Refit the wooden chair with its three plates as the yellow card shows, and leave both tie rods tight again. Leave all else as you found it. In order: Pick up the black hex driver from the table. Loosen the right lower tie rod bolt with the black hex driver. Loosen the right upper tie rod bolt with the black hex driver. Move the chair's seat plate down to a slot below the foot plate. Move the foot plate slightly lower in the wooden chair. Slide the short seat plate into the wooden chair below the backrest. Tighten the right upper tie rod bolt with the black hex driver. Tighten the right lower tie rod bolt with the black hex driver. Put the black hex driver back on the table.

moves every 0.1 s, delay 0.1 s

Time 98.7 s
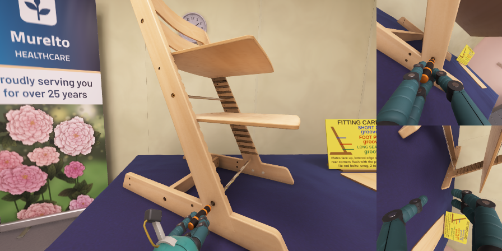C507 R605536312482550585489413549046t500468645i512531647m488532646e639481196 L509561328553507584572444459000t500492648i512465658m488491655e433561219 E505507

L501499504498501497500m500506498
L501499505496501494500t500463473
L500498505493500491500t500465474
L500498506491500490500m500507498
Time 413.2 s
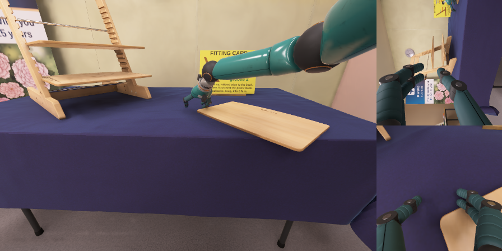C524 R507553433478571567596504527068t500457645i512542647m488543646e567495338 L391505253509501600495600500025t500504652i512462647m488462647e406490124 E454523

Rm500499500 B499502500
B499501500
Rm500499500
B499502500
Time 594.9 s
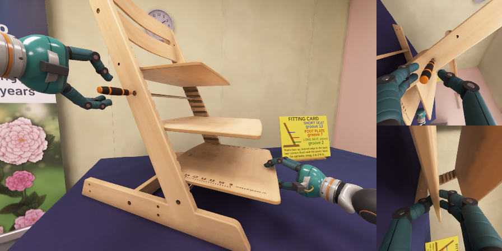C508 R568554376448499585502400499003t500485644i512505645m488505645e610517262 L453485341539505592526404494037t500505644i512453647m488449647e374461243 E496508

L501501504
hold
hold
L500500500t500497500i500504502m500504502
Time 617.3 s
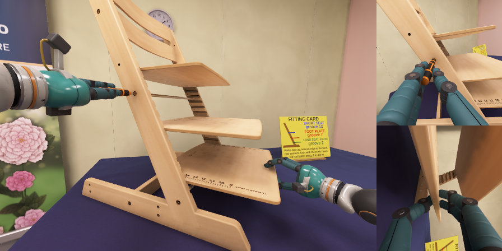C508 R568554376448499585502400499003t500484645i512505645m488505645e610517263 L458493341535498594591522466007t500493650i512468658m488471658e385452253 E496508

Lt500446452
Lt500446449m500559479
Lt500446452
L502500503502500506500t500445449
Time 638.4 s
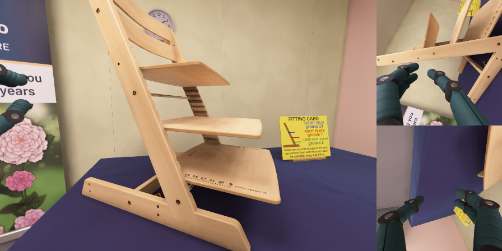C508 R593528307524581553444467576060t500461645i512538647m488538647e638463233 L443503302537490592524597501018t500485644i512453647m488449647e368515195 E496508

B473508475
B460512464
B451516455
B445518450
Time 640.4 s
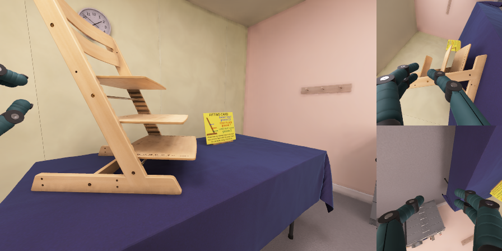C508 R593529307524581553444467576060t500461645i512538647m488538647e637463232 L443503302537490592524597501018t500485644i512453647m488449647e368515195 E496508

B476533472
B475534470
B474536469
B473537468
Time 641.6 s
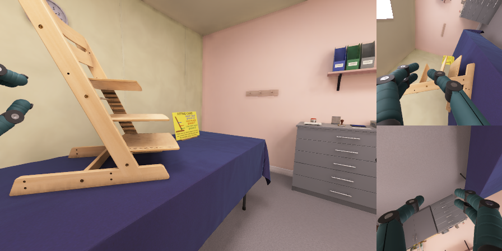C508 R593528307524581553444467576060t500461645i512538647m488538647e638463233 L443503302537490592524597501018t500485644i512453647m488449647e368515195 E496508

B477531474
B479528476
B482525478
B484522481
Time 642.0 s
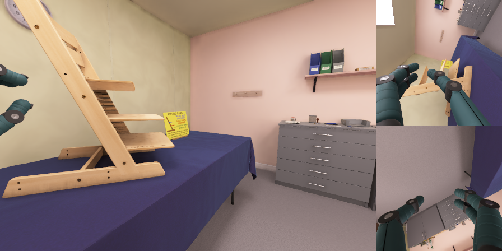C508 R593528307524581553444467576060t500461645i512538647m488538647e638463233 L443503302537490592524597501018t500485644i512453647m488449647e369515196 E496508

B486519484
B489515487
B492511490
B494507494
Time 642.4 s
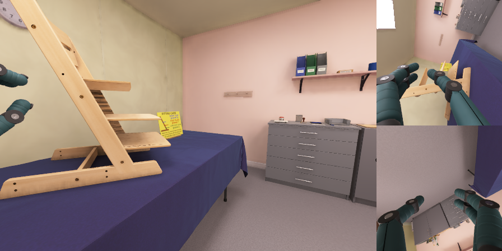C508 R593528307524581553444467576060t500461645i512538647m488538647e638463233 L443503302537490592524597501018t500485644i512453647m488449647e369515196 E496508

hold
B499502499
B499503498
B498506497
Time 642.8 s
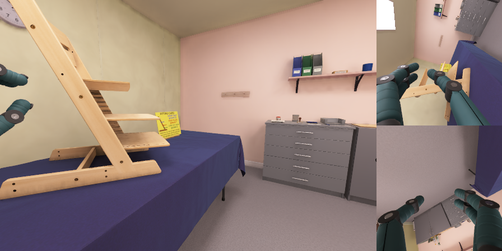C508 R593528307524581553444467576060t500461645i512538647m488538647e638463233 L443503302537490592524597501018t500485644i512453647m488449647e368515195 E496508

B497509495
B495513494
B494516493
B493518491
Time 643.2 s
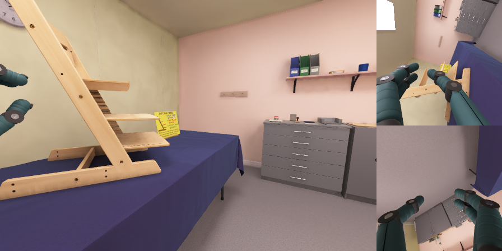C508 R593528307524581553444467576060t500461645i512538647m488538647e638463232 L443503302537490592524597501018t500485644i512453647m488449647e368515195 E496508

B493520489
R500500500 B492522489
B491525488
B490528486
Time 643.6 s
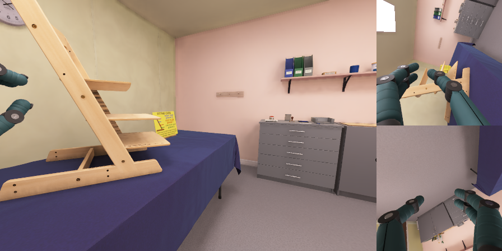C508 R593528307524581553444467576060t500461645i512538647m488538647e638463232 L443503302537490592524597501018t500485644i512453647m488449647e368515195 E496508

B489530485
B488531485
B488533484
B488534482
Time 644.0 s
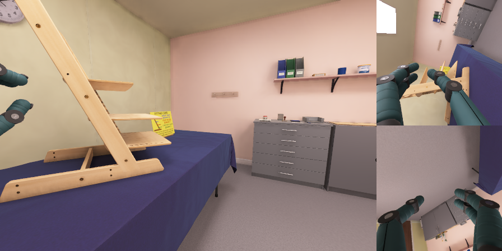C508 R593528307524581553444467576060t500461645i512538647m488538647e638463233 L443503302537490592524597501018t500485644i512453647m488449647e368515195 E496508

B487536482
B487537482
B487538481
B486539480
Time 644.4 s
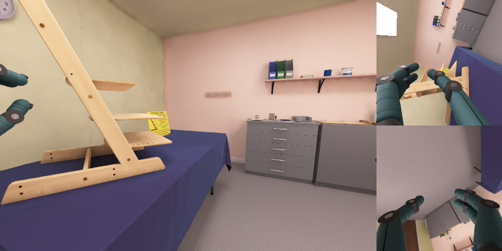C508 R593528307524581553444467576060t500461645i512538647m488538647e638463233 L443503302537490592524597501018t500485644i512453647m488449647e368515195 E496508

B486539480
B486539481
B486539481
B486539481
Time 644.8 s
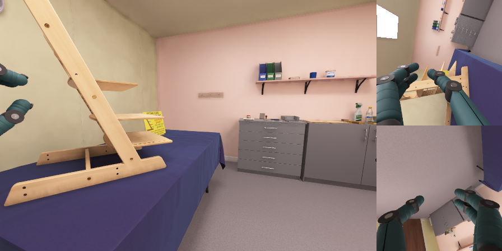C508 R593528307524581553444467576060t500461645i512538647m488538647e638463233 L443503302537490592524597501018t500485644i512453647m488449647e368515195 E496508

B486539480
B486538481
B486538481
B487537482
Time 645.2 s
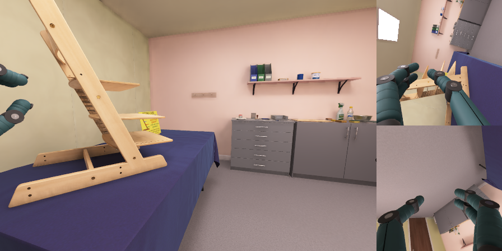C508 R593528307524581553444467576060t500461645i512538647m488538647e638463233 L443503302537490592524597501018t500485644i512453647m488449647e369515195 E496508

B488535483
B488533484
B488531484
B489530485
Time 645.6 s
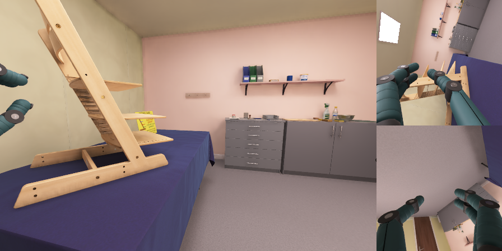C508 R593528307524581553444467576060t500461645i512538647m488538647e638463232 L443503302537490592524597501018t500485644i512453647m488449647e369515195 E496508

B490528486
B491526487
B492523488
B492521489
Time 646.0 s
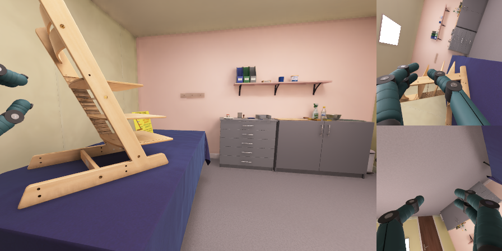C508 R593528307524581553444467576060t500461645i512538647m488538647e638463233 L443503302537490592524597501018t500485644i512453647m488449647e369515195 E496508

B493518491
B494516493
B495513494
B496510495
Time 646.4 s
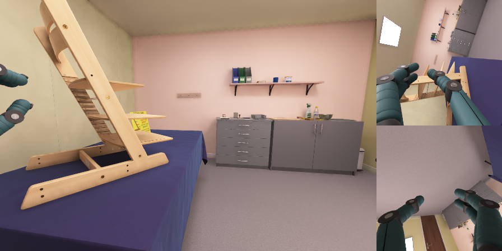C508 R593528307524581553444467576060t500461645i512538647m488538647e638463233 L443503302537490592524597501018t500485644i512453647m488449647e369515195 E496508

B498507496
B499504498
hold
B500501500
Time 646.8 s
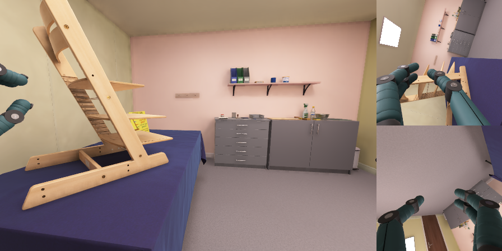C508 R593528307524581553444467576060t500461645i512538647m488538647e638463233 L443503302537490592524597501018t500485644i512453647m488449647e369515195 E496508

B500504500
B501507499
B502509499
B502512500
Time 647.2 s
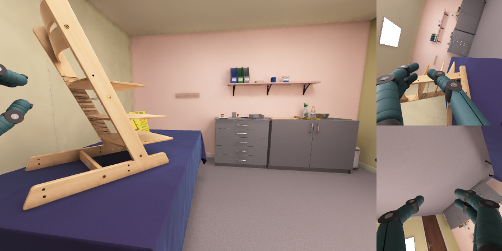C508 R593529307524581553444467576060t500461645i512538647m488538647e637463233 L443503302537490592524597501018t500485644i512453647m488449647e368515195 E496508

B502514500
B502516499
B503518499
B503521499
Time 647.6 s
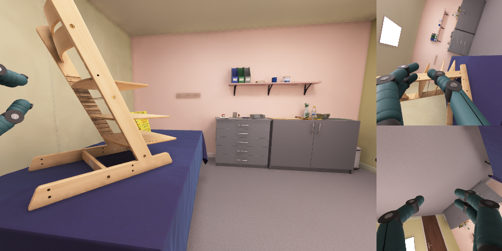C508 R593528307524581553444467576060t500461645i512538647m488538647e638463233 L443503302537490592524597501018t500485644i512453647m488449647e368515195 E496508

B504523499
B504525499
B504526499
B505528499
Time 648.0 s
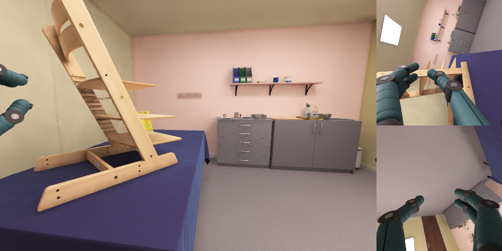C508 R593528307524581553444467576060t500461645i512538647m488538647e638463233 L443503302537490592524597501018t500485644i512453647m488449647e368515195 E496508

B505530499
B505532499
B505533498
B506534498
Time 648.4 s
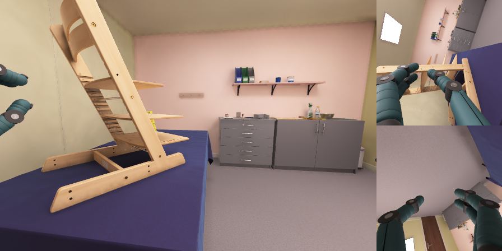C508 R593528307524581553444467576060t500461645i512538647m488538647e638463232 L443503302537490592524597501018t500485644i512453647m488449647e368515195 E496508

B506536498
B506537499
B506537499
B506538498
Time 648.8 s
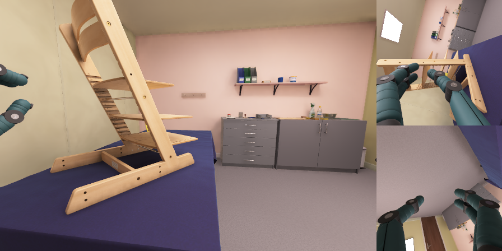C508 R593528307524581553444467576060t500461645i512538647m488538647e638463232 L443503302537490592524597501018t500485644i512453647m488449647e368515195 E496508

B506539498
B506539498
B506540499
B506540499
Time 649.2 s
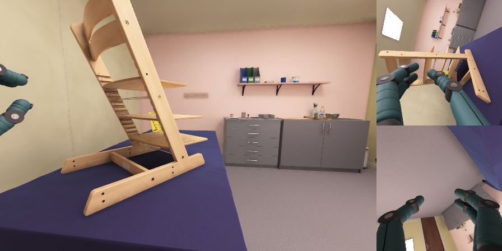C508 R593528307524581553444467576060t500461645i512538647m488538647e638463233 L443503302537490592524597501018t500485644i512453647m488449647e368515195 E496508

B507540498
B507539498
B506539498
B506539498
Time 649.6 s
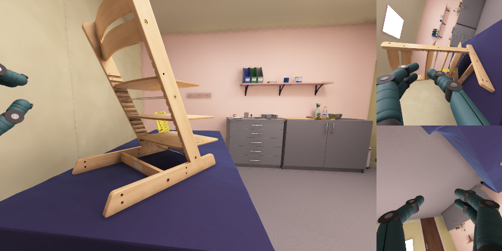C508 R593528307524581553444467576060t500461645i512538647m488538647e638463233 L443503302537490592524597501018t500485644i512453647m488449647e368515195 E496508

B506538498
B506537499
B506536499
B506536499
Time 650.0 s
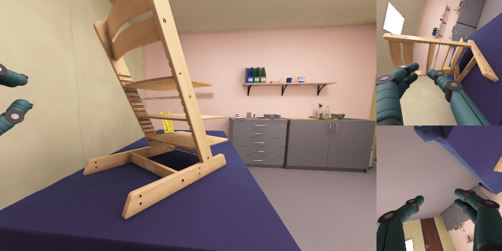C508 R593528307524581553444467576060t500461645i512538647m488538647e638463233 L443503302537490592524597501018t500485644i512453647m488449647e369515195 E496508

B506534498
B505533498
B505531499
B505529499
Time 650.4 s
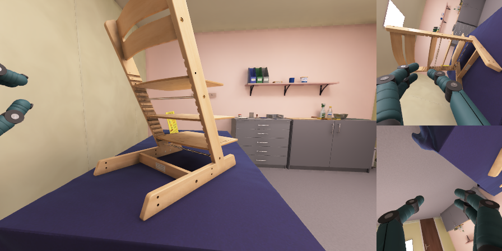C508 R593528307524581553444467576060t500461645i512538647m488538647e638463232 L443503302537490592524597501018t500485644i512453647m488449647e369515195 E496508

B504528499
B504526499
B504524499
B504522499
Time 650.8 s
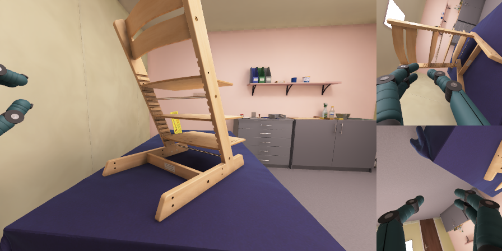C508 R593528307524581553444467576060t500461645i512538647m488538647e638463233 L443503302537490592524597501018t500485644i512453647m488449647e368515195 E496508

B503520499
B503518499
B502516499
B502513500
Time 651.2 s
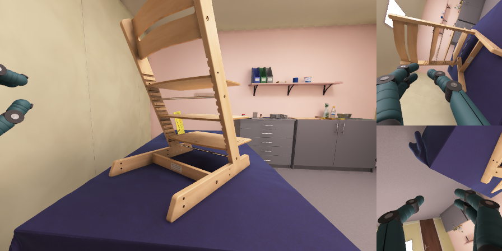C508 R593528307524581553444467576060t500461645i512538647m488538647e638463233 L443503302537490592524597501018t500485644i512453647m488449647e368515195 E496508

B502511500
B502508500
B501506499
hold
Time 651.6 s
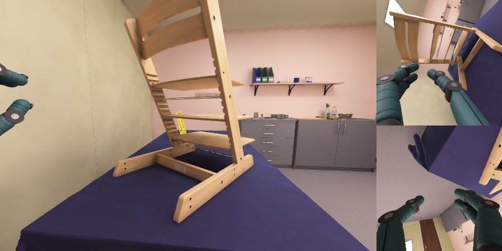C508 R593528307524581553444467576060t500461645i512538647m488538647e638463233 L443503302537490592524597501018t500485644i512453647m488449647e369515195 E496508

B500502500
B503504500
B509508500
B514513500
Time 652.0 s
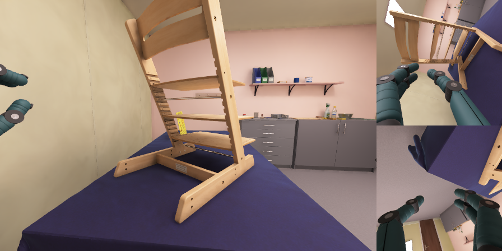C508 R593528307524581553445467576060t500461645i512538647m488538647e637463233 L443503302537490592524597501018t500485644i512453647m488449647e368515196 E496508

B519518500
B524523500
B527527500
B530530500
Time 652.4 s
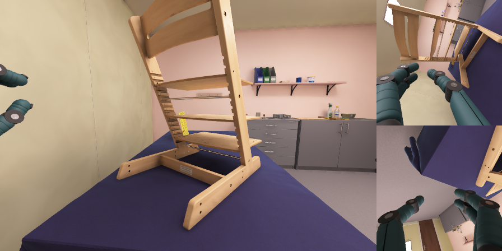C508 R593528307524581553444467576060t500461645i512538647m488538647e637463233 L443503302537490592524597501018t500485644i512453647m488449647e368515196 E496508

B534532500
B536535500
B537536500
B538536500
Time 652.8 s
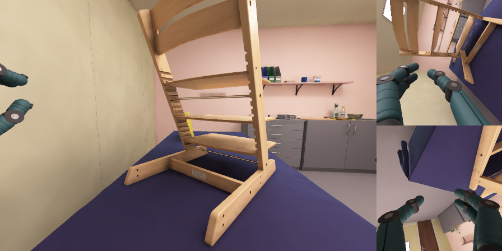C508 R593528307524581553444467576060t500461645i512538647m488538647e638463233 L443503302537490592524597501018t500485644i512453647m488449647e368515195 E496508

B537536500
B536536500
B535534500
B533532500
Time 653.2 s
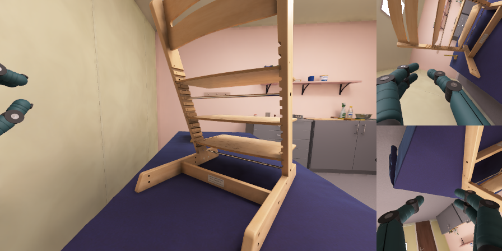C508 R593528307524581553444467576060t500461645i512538647m488538647e638463232 L443503302537490592524597501018t500485644i512453647m488449647e368515195 E496508

B530529500
B526525500
B522521500
B517517500
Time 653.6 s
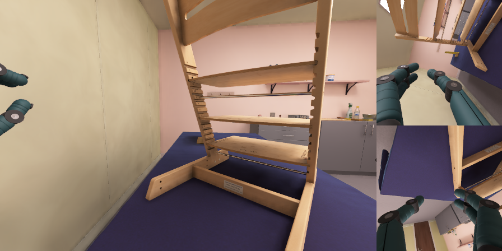C508 R593528307524581553444467576060t500461645i512538647m488538647e638463232 L443503302537490592524597501018t500485644i512453647m488449647e369515195 E496508

B513512500
B508507500
hold
hold
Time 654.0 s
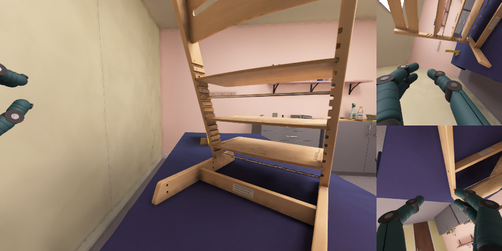C508 R593528307525581553444467576060t500461645i512538647m488538647e638463232 L443503302537490592524597501018t500485644i512453647m488449647e369515195 E496508

hold
hold
hold
hold
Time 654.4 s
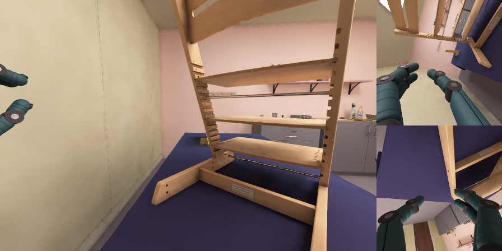C508 R593528307524581553444467576060t500461645i512538647m488538647e638463233 L443503302537490592524597501018t500485644i512453647m488449647e368515195 E496508

hold
hold
R500507500499500500500e500504503 L500509502499500500500e512525493
R500518500498500500500e500509506 L499529504495500500500e516539491
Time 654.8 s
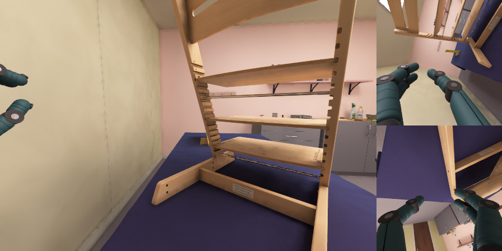C508 R593529307524581553444467576060t500461645i512538647m488538647e638463233 L443503302537490592524597501018t500485644i512453647m488449647e368515195 E496508

R500526500498500500500e499511508 L499552505491500499500e509533495
R499526500e497507507 L500564505489500499500e503526499
R500518502502500500500e496502503 L500561502490500499500e502524499
R488501515510500506500e488481502 L500554500492500499500e501522499
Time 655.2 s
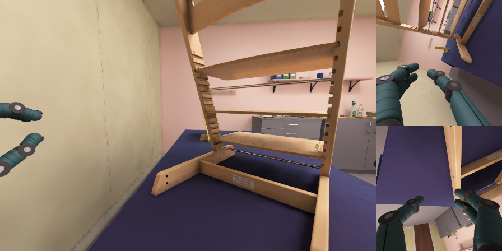C508 R593530307524583551445469577060t500461645i512538647m488538647e637458236 L443517305537503593525596487018t500485644i512453647m488449647e373519193 E496508

R481522505504501513500e463445514 L500543499493500499500e499520500
R497521494496499500500e420404526 L500526499496500500500e496516503
R507508492494498491500e425423522 L499510500
R508494497e456458508
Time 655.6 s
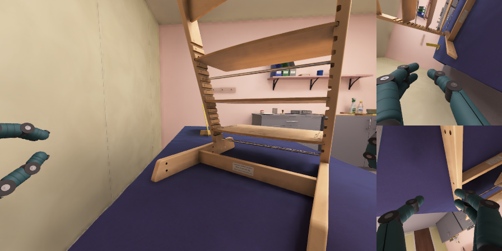C508 R591527309522583551446467577060t500461645i512538647m488538647e623429243 L443522306537511592526594479018t500485644i512453647m488449647e373517194 E496508

hold
hold
hold
E494499
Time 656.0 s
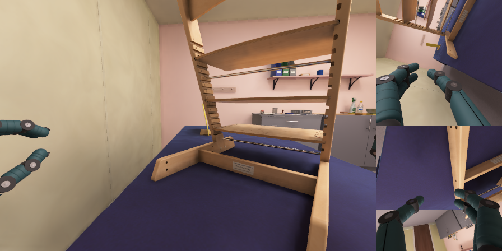C508 R593525308524583551445469577060t500461645i512538647m488538647e612419245 L443521306537510592525594479018t500485644i512453647m488449647e372517195 E496508

E473494
E442487
E415481
E405479
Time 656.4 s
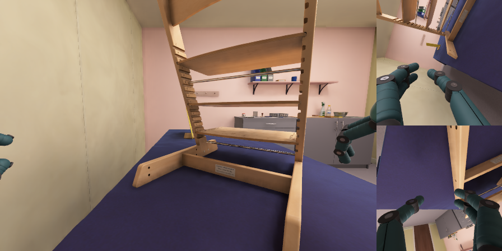C506 R580526321517583554434469569060t500461645i512538647m488538647e608419261 L432522297523510597528594483018t500485644i512453647m488449647e378518177 E487506

E418482
E448489
hold
hold
